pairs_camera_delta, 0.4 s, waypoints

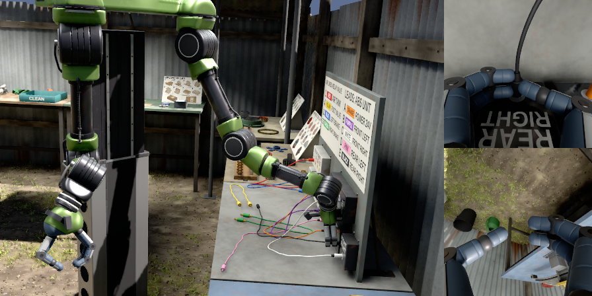R -370 292 1142, 11 99 2, 83 -10 55, 25, tips 0 -21 130, 12 20 131, -12 20 131. L 383 339 1671, 11 97 22, 13 -24 96, 4, tips 0 9 125, 12 -12 130, -12 -12 130. Base. Camera 766, 5 -97 -24

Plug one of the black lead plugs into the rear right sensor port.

R: position x=+1 y=+0 z=+0 rotation rx=+0.0 ry=+0.0 rz=+0.1 grip=-1 thumb thumb_x=+0 thumb_y=+0 thumb_z=+0 index index_x=+0 index_y=+0 index_z=-1 middle middle_x=+0 middle_y=+0 middle_z=+0 | L: position x=+12 y=-1 z=-1 rotation rx=-0.1 ry=+0.0 rz=-0.2 grip=-4 thumb thumb_x=+0 thumb_y=-13 thumb_z=-9 index index_x=+0 index_y=+14 index_z=-8 middle middle_x=+0 middle_y=+14 middle_z=-9 | base forward=+0 left=+0 turn_left=+0.0
